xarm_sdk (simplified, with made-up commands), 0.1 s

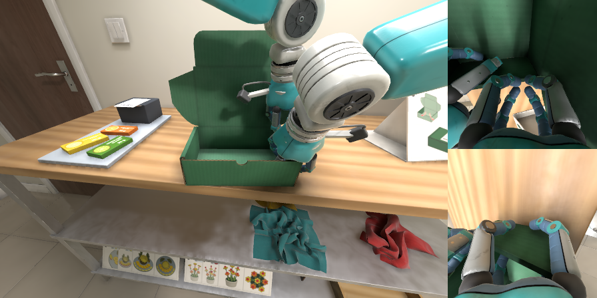R 474 -65 32, 53 -2 -85, -66 62 -43, 38, tips 0 -25 123, 24 0 123, 0 27 123, -24 0 123. L 530 -58 85, 27 -18 -95, 56 83 0, 15, tips 0 15 123, 12 0 120, 0 -14 123, -14 0 123. Base. Head 12 32. Camera 163 19 236, 83 18 -53, 21 -98 0
right.set_servo_cartesian([474.3, -65.3, 31.8, -153.3, 18.5, -124.6])
right.set_gripper_position(259)
right.move_thumb(0.0, -24.7, 122.9)
right.move_index(24.5, 0.0, 123.0)
right.move_middle(0.0, 27.1, 123.0)
right.move_ring(-24.0, 0.0, 122.9)
left.set_servo_cartesian([529.6, -57.7, 85.1, -179.9, 19.0, 146.2])
left.set_gripper_position(104)
left.move_thumb(0.0, 14.5, 123.1)
left.move_index(11.7, 0.0, 119.8)
left.move_middle(0.0, -14.3, 122.9)
left.move_ring(-14.1, 0.0, 123.2)
base.move(0.0, 0.0, 0.0)
head.move(11.9, 31.7)

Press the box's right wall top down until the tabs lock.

right.set_servo_cartesian([470.9, -65.0, 30.6, -153.2, 18.6, -123.9])
right.set_gripper_position(302)
right.move_thumb(0.0, -25.1, 123.0)
right.move_index(25.0, 0.0, 123.2)
right.move_middle(0.0, 32.6, 123.5)
right.move_ring(-24.3, 0.0, 122.7)
left.set_servo_cartesian([529.2, -56.4, 88.4, -180.2, 18.5, 146.1])
left.set_gripper_position(110)
left.move_thumb(0.0, 14.8, 123.0)
left.move_index(53.8, 0.0, 127.8)
left.move_middle(0.0, -14.7, 123.1)
left.move_ring(-14.8, 0.0, 123.4)
